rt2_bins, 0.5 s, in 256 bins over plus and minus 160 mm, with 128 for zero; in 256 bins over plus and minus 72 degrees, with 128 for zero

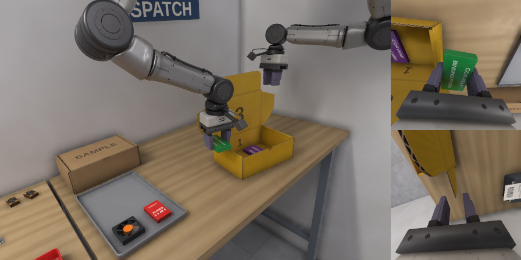R 256 -96 1100, -13 8 -99, 79 61 -6, 30. L -28 110 979, 4 3 -100, -54 84 0, 49. Base. Camera -725 72 1321, 91 14 -39, 12 -99 -6

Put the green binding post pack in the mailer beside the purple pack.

0 128 128 128 128 128 128 173 188 64 115 128 128 136 126 128 128 128
